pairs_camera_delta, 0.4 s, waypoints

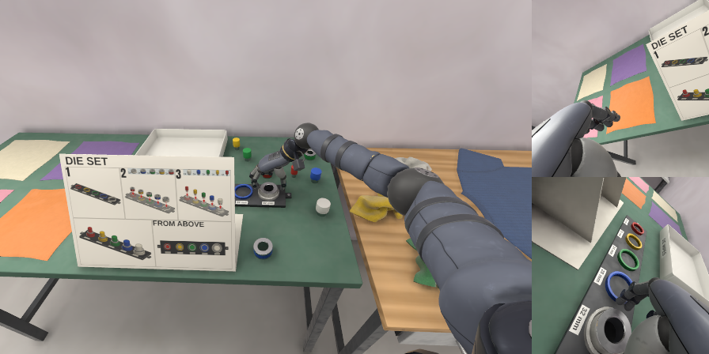R 12 30 798, 1 74 67, -99 -8 10, 73, tips 15 3 125, 24 91 126, 7 91 126, -10 40 66, -21 39 59. L -547 102 292, 0 74 67, 34 63 -70, 96, tips 15 12 123, 21 -106 124, 4 -106 125, -13 -107 122, -28 -104 102. Base. Head -20 42. Camera 604, 0 -74 -67

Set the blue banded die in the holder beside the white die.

R: position x=+6 y=-7 z=-38 rotation rx=+0.2 ry=-0.1 rz=+0.6 grip=-1 thumb thumb_x=+0 thumb_y=-1 thumb_z=+0 index index_x=+0 index_y=+0 index_z=+0 middle middle_x=+0 middle_y=+1 middle_z=+0 ring ring_x=+0 ring_y=-1 ring_z=-1 little little_x=+0 little_y=+0 little_z=+0 | L: position x=+0 y=+0 z=+0 | base forward=+0 left=+0 turn_left=+0.0
